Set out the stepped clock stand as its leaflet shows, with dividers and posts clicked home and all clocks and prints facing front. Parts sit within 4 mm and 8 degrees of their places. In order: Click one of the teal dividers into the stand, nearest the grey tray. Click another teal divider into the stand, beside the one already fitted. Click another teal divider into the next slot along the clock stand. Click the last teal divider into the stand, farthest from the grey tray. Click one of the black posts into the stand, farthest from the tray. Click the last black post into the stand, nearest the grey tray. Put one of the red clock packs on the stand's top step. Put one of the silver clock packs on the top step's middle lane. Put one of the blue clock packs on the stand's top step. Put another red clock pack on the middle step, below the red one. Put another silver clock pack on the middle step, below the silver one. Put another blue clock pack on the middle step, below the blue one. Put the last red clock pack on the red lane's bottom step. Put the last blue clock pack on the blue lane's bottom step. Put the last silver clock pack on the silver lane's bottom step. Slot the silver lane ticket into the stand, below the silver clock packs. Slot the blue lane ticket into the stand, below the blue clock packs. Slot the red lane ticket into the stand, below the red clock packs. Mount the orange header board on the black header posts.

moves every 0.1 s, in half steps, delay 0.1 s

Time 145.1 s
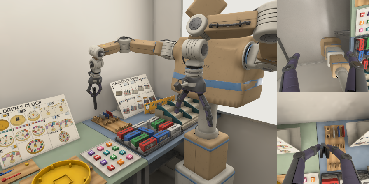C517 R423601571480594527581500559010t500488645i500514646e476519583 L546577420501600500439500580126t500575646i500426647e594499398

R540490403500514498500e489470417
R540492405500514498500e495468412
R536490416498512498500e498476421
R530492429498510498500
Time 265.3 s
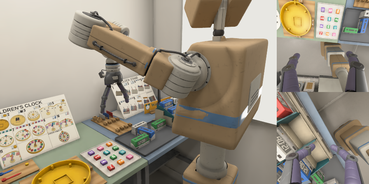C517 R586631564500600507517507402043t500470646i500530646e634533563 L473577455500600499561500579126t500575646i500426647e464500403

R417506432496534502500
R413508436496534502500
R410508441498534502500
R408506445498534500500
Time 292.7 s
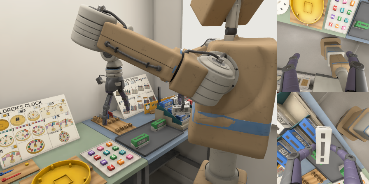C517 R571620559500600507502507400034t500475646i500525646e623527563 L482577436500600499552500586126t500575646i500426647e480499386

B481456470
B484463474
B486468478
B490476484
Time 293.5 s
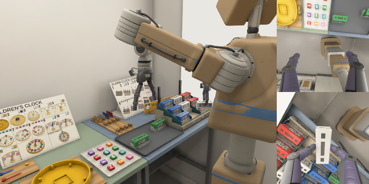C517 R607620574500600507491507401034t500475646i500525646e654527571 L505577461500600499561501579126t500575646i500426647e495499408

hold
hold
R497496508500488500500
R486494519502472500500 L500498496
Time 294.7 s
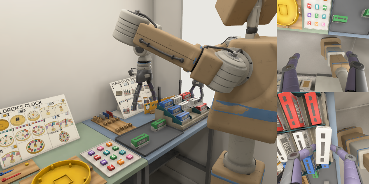C517 R595618588495600507557509418034t500475646i500525646e646526571 L504577461500600499561500579126t500575646i500426647e495499409

R491522507502484500500
R498522500e486504500
R500514496e492500501
R500502496e490502499
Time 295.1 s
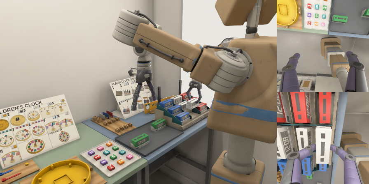C517 R592623591493600506568509428034t500475646i500525646e642527572 L504577461500600499561500579126t500575646i500426647e495499409

hold
hold
hold
hold
R500496496500498500500 L502498496
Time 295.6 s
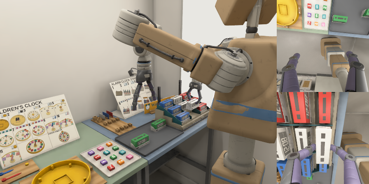C517 R592624591493600507568510428034t500475646i500525646e642527572 L504577461500600499561500579126t500575646i500426647e495499409

hold
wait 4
R502494496
hold
R502496498
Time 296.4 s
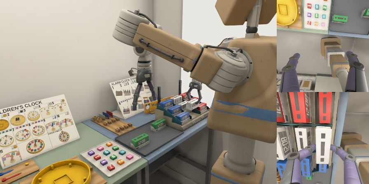C517 R592623591493600507569509428034t500475646i500525646e642527572 L505577461500600499561500579126t500575646i500426647e495499409

hold
hold
R499514494
R495532493498500500500
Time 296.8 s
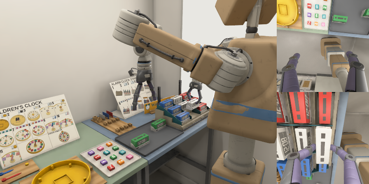C517 R592624591493600507569509428034t500475646i500525646e642528572 L505577461500600499561500579126t500575646i500426647e495499409

R496544496
R498548496
R500540496
R502528496
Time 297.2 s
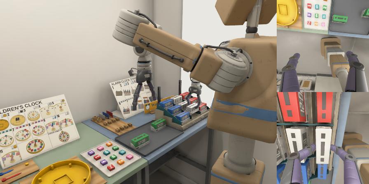C517 R591633591494600505569508428034t500475646i500525646e638532571 L504577461500600500561500579126t500575646i500426647e495499409

R502518496
R500512496
hold
hold
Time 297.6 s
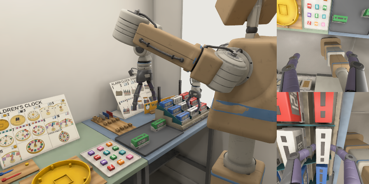C517 R591639591493600505569508428034t500475646i500525646e637536571 L505577461500600500561500579126t500575646i500426647e495499409

hold
Rt500509498i500486496
Rt500503499i500495499
Rt500499500i500501500
Rt500497500i500503500
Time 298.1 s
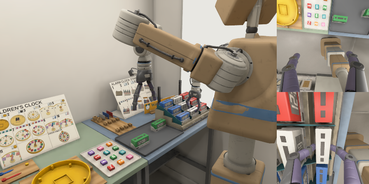C517 R591639591493600505569509428034t500474646i500525646e637536571 L505577461500600499561500579126t500575646i500426647e495499409

Rt500497500i500504500
hold
hold
hold
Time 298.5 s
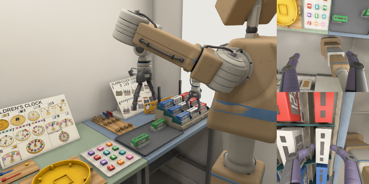C517 R591639591493600505569509428042t500470646i500529646e637536571 L505577461500600499561500579126t500575646i500426647e495499409

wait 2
R500480498
R500462498
R500450496
R502446496
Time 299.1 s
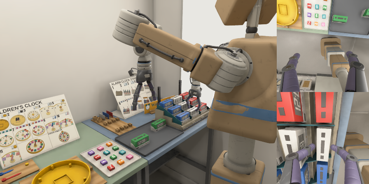C517 R591634591493600506569509428043t500470646i500529646e639532571 L505577461500600499561500579126t500575646i500426647e495499409

R500450498
R500464498
R500478498
R500490496
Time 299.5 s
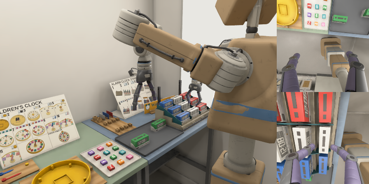C517 R591625591493600506569509428043t500470646i500529646e641529572 L505577461500600499561500579126t500575646i500426647e495499409

hold
hold
R500476496t500494500i500506500
R504454496500502500500t500482500i500518500
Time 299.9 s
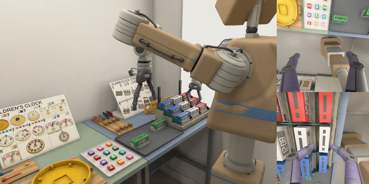C517 R591625591493600505569509428043t500470646i500529646e641528572 L505577461500600499561500579126t500575646i500426647e495499409

R523442497498508500500t500478500i500523500
R545442495498514500500i500518500
R567458496498524500500
R581482495496530498500
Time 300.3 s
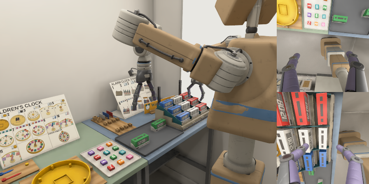C517 R596614591493600505565509424083t500450646i500549647e648524571 L504577461500600499561500579126t500575646i500426647e495499409

R577494495496530498500
R565496495498526500500
R549496495498518500500
R535496494498512498500
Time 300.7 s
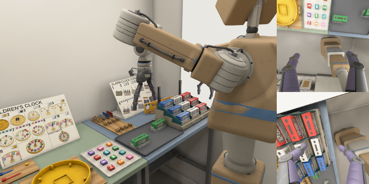C517 R612612591494600505547507412088t500447646i500552647e663526569 L505577461500600499561500579126t500575646i500426647e495499409

R519496496500508498500
hold
hold
hold
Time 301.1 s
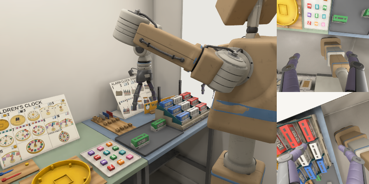C517 R617612591495600505541506409088t500447646i500552647e667526568 L504577461500600499561500579126t500575646i500426647e495499409

hold
B500498504
B501495511
B502492518
B502489526
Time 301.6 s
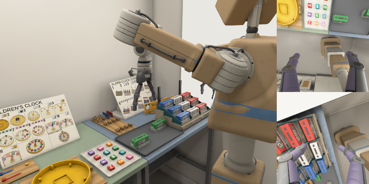C517 R614612592495600505543506410088t500447646i500552647e663526571 L505577459500600500559500581126t500575646i500426647e497499408

B503486534
B504484541
B505481548
R501496496 B505478555
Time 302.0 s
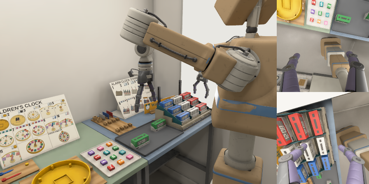C517 R603612597495600504551506414088t500447646i500552647e654526580 L506577456500600499552500586126t500575646i500426647e502499403

B506476560
B507474565
B507471570
B508470575
